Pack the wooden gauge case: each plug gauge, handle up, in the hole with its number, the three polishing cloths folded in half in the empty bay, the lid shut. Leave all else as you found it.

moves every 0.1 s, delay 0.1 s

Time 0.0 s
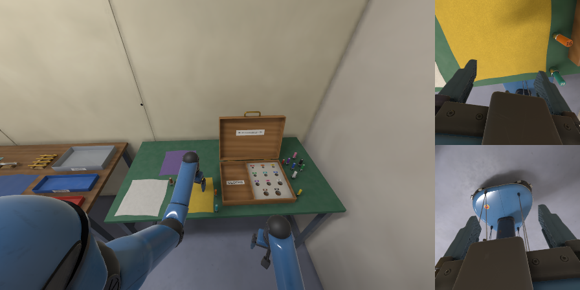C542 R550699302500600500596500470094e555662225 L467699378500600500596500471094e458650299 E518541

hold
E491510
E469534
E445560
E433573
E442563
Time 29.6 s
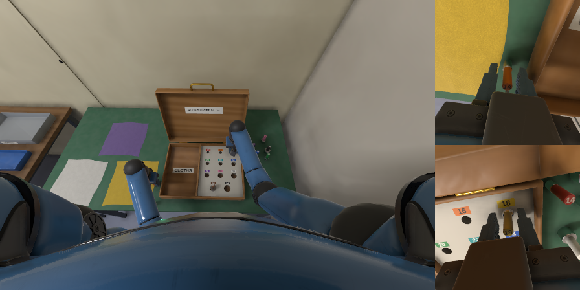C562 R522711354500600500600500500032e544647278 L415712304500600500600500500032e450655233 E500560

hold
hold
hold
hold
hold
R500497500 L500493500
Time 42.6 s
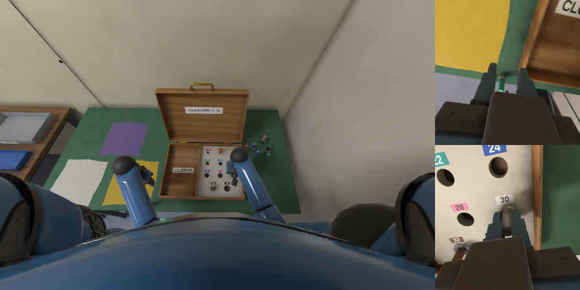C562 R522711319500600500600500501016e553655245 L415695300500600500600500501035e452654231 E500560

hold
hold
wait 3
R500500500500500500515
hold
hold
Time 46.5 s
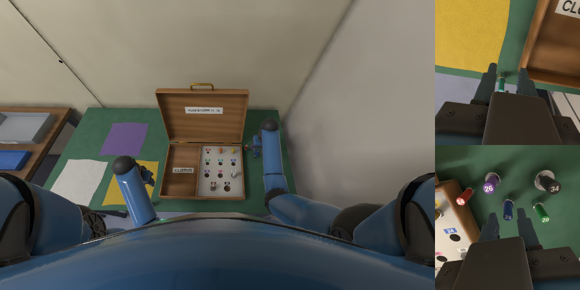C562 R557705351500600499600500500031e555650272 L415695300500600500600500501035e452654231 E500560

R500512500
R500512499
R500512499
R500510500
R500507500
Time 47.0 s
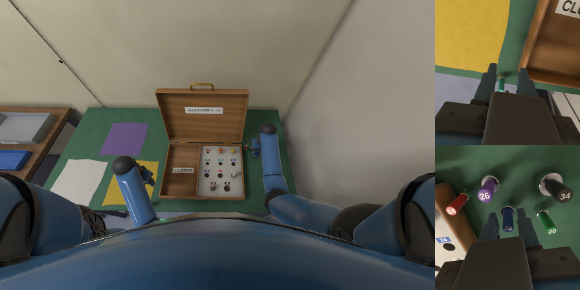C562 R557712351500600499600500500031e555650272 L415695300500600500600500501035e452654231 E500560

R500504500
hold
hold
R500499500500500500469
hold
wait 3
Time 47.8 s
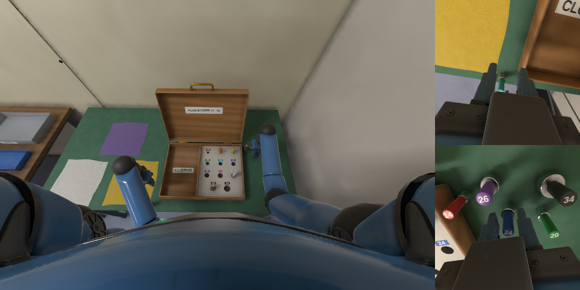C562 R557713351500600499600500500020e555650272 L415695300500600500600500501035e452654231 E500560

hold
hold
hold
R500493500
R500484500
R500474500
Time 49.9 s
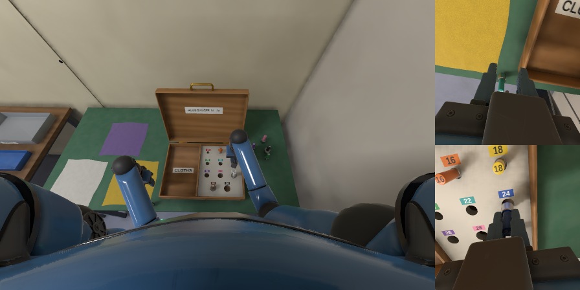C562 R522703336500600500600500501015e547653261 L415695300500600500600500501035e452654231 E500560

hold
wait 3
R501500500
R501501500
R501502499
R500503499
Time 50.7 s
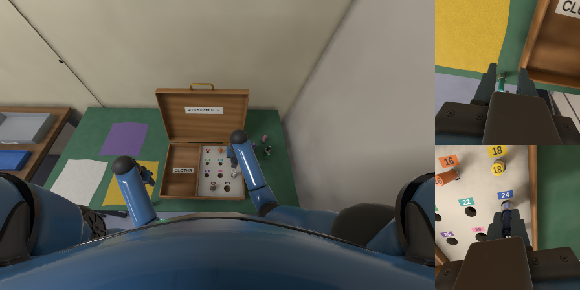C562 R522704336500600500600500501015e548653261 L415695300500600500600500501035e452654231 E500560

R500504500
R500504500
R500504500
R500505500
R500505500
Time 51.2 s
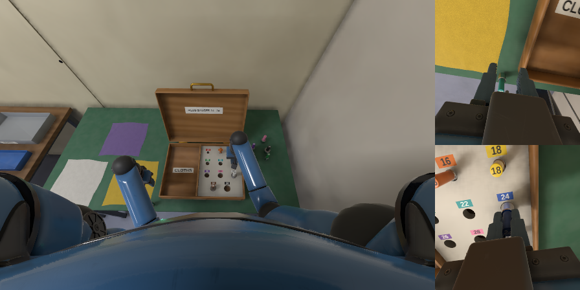C562 R522707336500600500600500501015e548653260 L415695300500600500600500501035e452654231 E500560

R500504500
R500504499
R500505499
R500505500
R500505500
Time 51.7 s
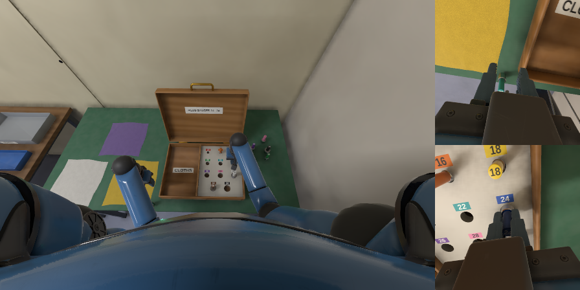C562 R522709336500600500600500501015e548653260 L415695300500600500600500501035e452654231 E500560

R500504500
R500504500
hold
R500499500
hold
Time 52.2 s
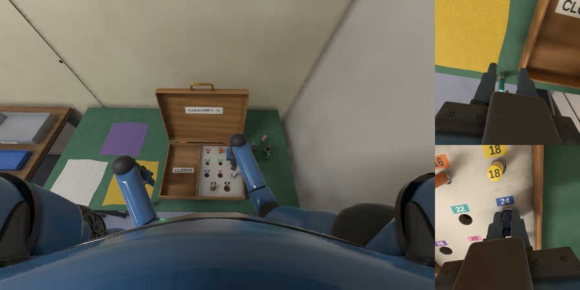C562 R522711336500600500600500501015e548653261 L415695300500600500600500501035e452654231 E500560

hold
R500500500
hold
hold
R500500500500500500517
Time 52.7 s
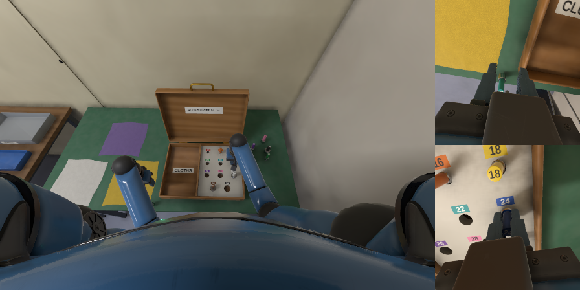C562 R522711336500600500600500501015e548653260 L415695300500600500600500501035e452654231 E500560

R500500500
hold
hold
hold
hold
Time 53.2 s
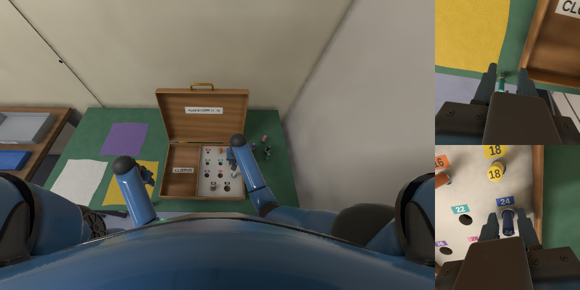C562 R522711336500600500600500501032e548653260 L415695300500600500600500501035e452654231 E500560

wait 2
R500492500
R500483500
R501474500
R505468501
R520471504
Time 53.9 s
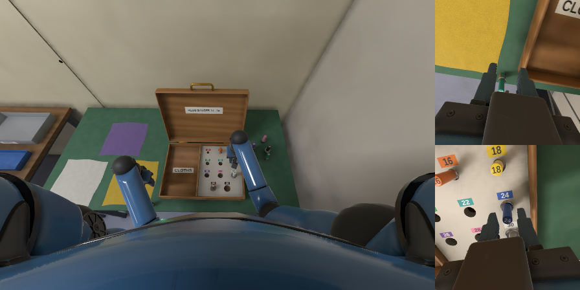C562 R523700336500600500600500501032e548653261 L415695300500600500600500501035e452654231 E500560

R535480507
R545491509
R549497510
R549500510
R549501510
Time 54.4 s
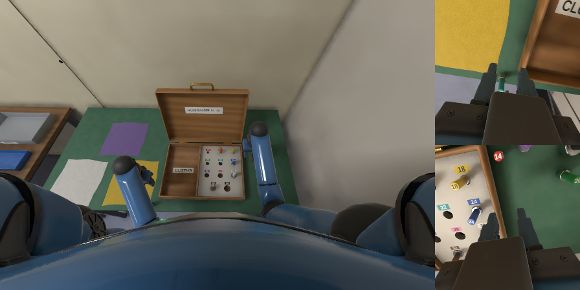C562 R546695341500600500600500501032e552653263 L415695300500600500600500501035e451654231 E500560

R549500510
R547500509
R542505508
R534510507
R519513504
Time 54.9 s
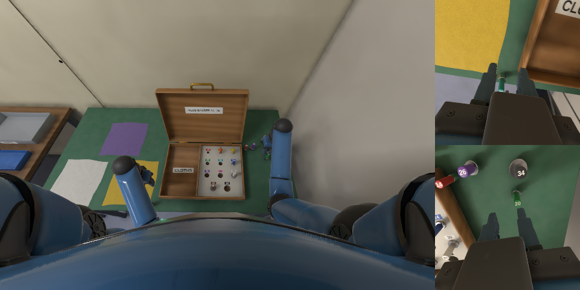C562 R570697346500600500600500501032e558651269 L415695300500600500600500501035e452654231 E500560

R506514501
R500509500
R499503500500501500500
hold
hold
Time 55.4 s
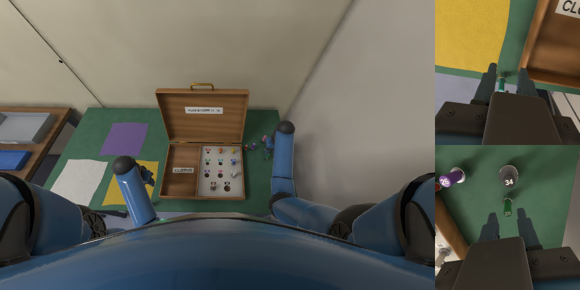C562 R572701347500600500600500500032e559651269 L415695300500600500600500501035e452654231 E500560

R500503500
R500506500
R500509500500499500500
R500512500
R500513500
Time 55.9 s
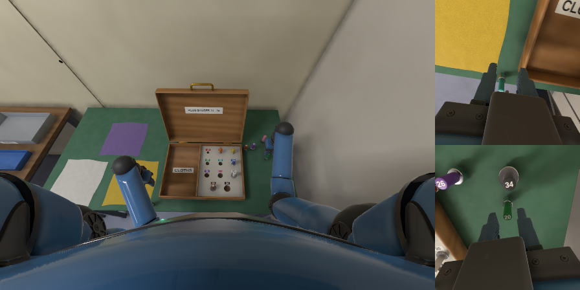C562 R572706347500600500600500501032e558651268 L415695300500600500600500501035e452654231 E500560

R500512500
R501512500
R500512499
R500510500
R500507500
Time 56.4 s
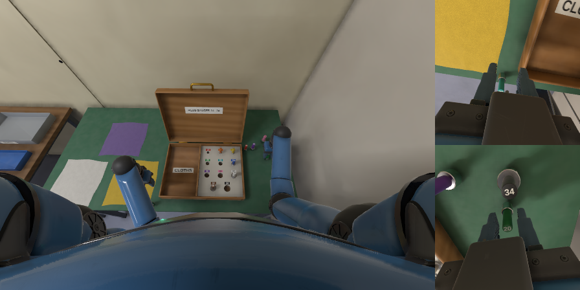C562 R572712347500600500600500501032e558651268 L415695300500600500600500501035e452654231 E500560

R500503500
hold
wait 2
R500500500500500500468
hold
hold
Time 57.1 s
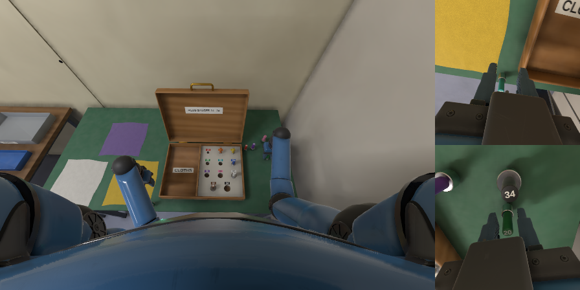C562 R572713347500600500600500501029e558651268 L415695300500600500600500501035e452654231 E500560

hold
hold
hold
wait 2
R500492500
R500484500
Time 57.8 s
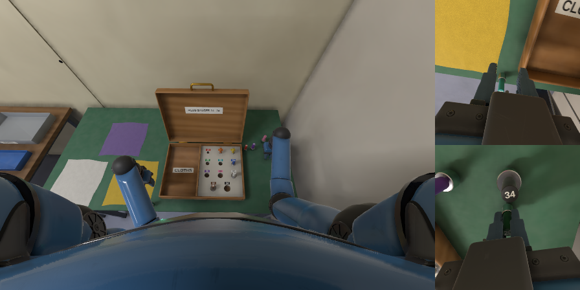C562 R572712347500600500600500501014e558651268 L415695300500600500600500501035e452654231 E500560

R500475500
R499467499
R494462499
R486462499
R472475497
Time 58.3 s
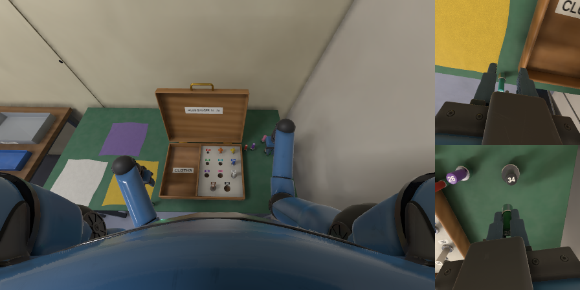C562 R567692347500600501600500501014e558651269 L415695300500600500600500501035e451654231 E500560

R459490495
R453497494
R453499495
R454500495
R454500495
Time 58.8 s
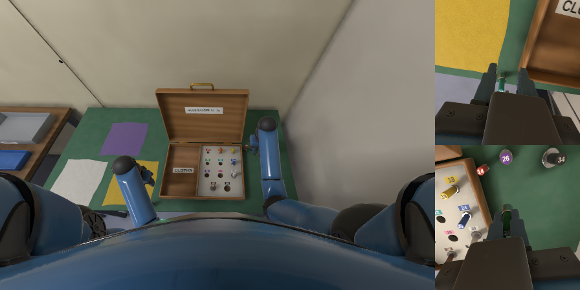C562 R545691344501600500600499501014e552652266 L415695300500600500600500501035e452654231 E500560

R453499495
R453499495
R454500495
R453500495
R453499494
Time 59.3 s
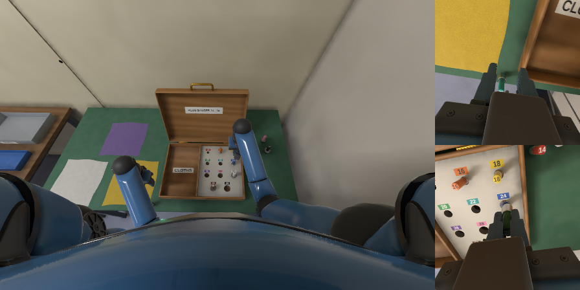C562 R516691340500600500600500501014e545651267 L415695300500600500600500501035e452654231 E500560

R454499494
R454500495
R454500495
R454502495
R457506495
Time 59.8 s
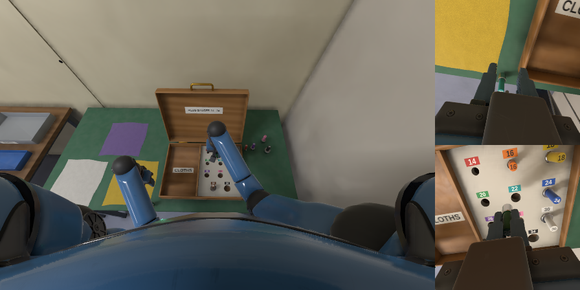C562 R491692337500600500600500501014e535648271 L415695300500600500600500501035e452654231 E500560

R470516497
R485525498
R495524499
R500518500
R501509500
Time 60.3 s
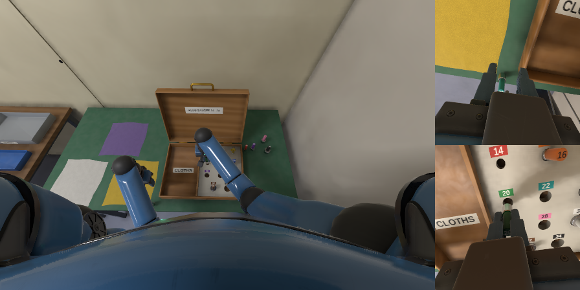C562 R484703336500600500600500501014e532647272 L415695300500600500600500501035e452654231 E500560

hold
hold
hold
R500501500
R501502501
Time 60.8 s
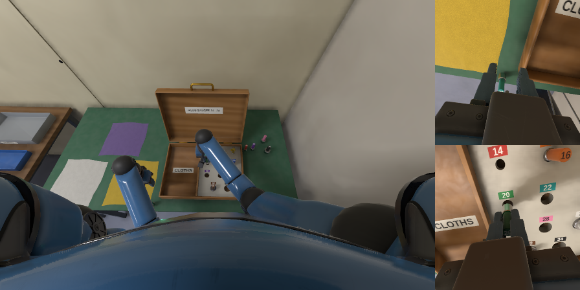C562 R484703336500600500600500501014e532647272 L415695300500600500600500501035e452654231 E500560

R501502501
R500502500
R500503499
R500505499
R500505500
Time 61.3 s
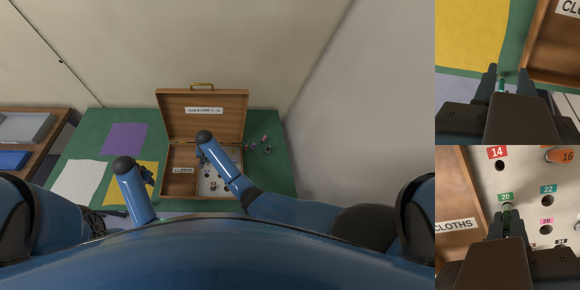C562 R485706336500600500600500501014e532647272 L415695300500600500600500501035e452654231 E500560

R500505500
R500505500
R500505500
R500504500
R500505500
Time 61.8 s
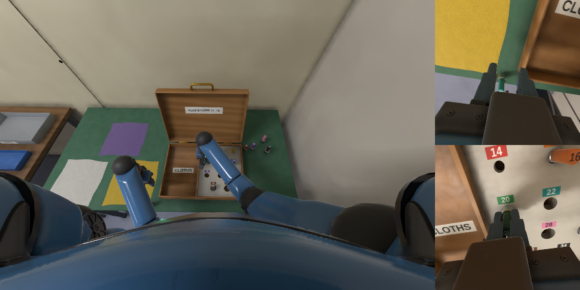C562 R484708336500600500600500501014e532647272 L415695300500600500600500501035e452654231 E500560

R500505499
R500505500
R500505500
R500504500
hold
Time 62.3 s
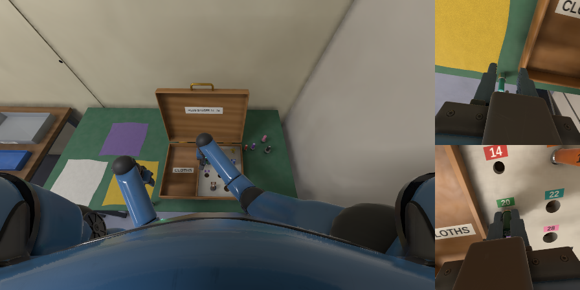C562 R484711337500600500600500501014e532647273 L415695300500600500600500501035e452654231 E500560

R500500500
hold
hold
hold
hold
hold
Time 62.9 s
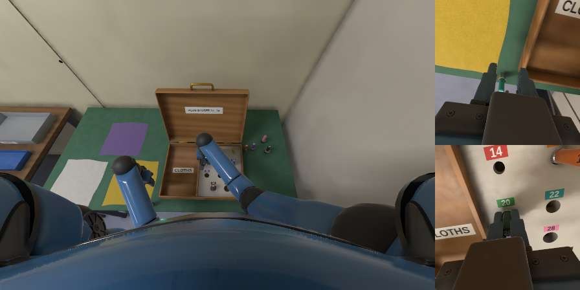C562 R484711337500600500600500501014e532647272 L415695300500600500600500501035e452654231 E500560

R501500500500500500518
hold
hold
hold
hold
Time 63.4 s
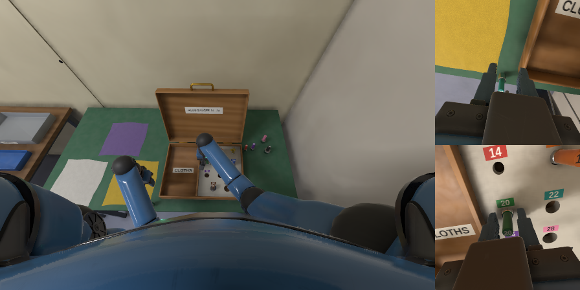C562 R485711337500600500600500501032e532647272 L415695300500600500600500501035e452654231 E500560

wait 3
R500492499
R500483499
R500474500
R504469501
R519472505
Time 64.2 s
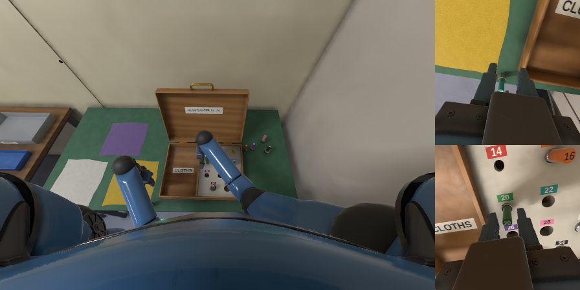C562 R485700337500600500600500501032e533648272 L415695300500600500600500501035e452654231 E500560

R534480508
R543489511
R547497512
R548500511500501499500
R547500511500501499503
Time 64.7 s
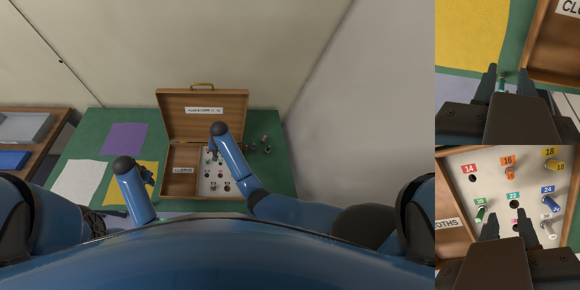C562 R505695342499600500600501501032e541650271 L415695300500600500600500501035e452654231 E500560

R547500512
R547500512
R547500511
R547500511
R548500512
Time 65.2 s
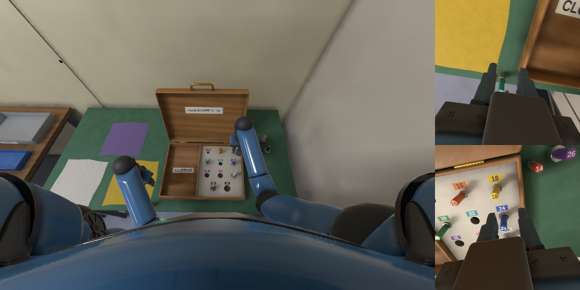C562 R532695348500600500600500500035e549650272 L415695300501600500600499501035e452654231 E500560

R548499512
R547499512
R547500512
R547500511
R546500511
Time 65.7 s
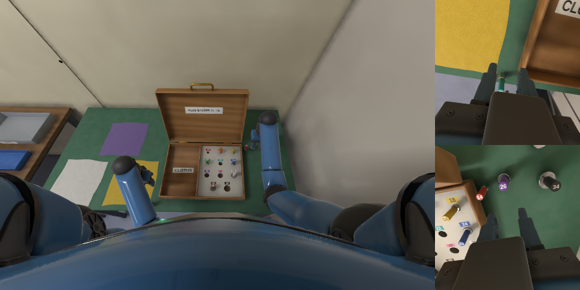C562 R561695356500600500600500500035e556648277 L415695300501600500600499501035e452654231 E500560

R540504509
R532509508
R518514504
R506514502
R500509500
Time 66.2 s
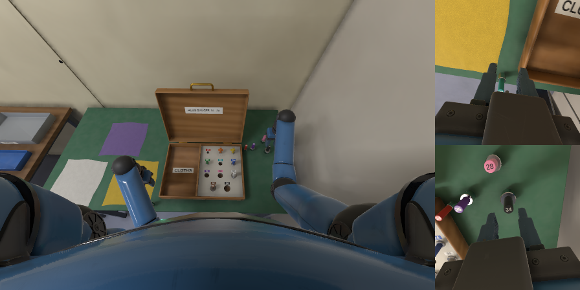C562 R575700359500600500600500500035e560646281 L415695300500600500600500501035e451654231 E500560

hold
hold
hold
R500503500
R500506500
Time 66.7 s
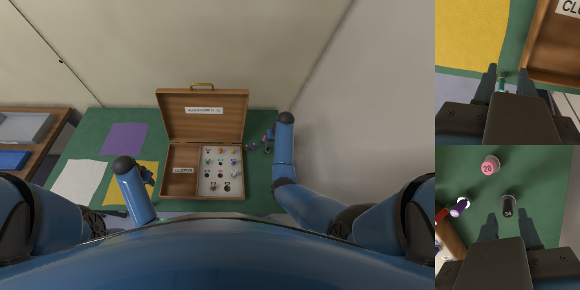C562 R575702360500600500600500500035e561646281 L415695300500600500600500501035e452654231 E500560

R500509500
R501511500500499501500
R501512500
R500512500500500500500
R499513500
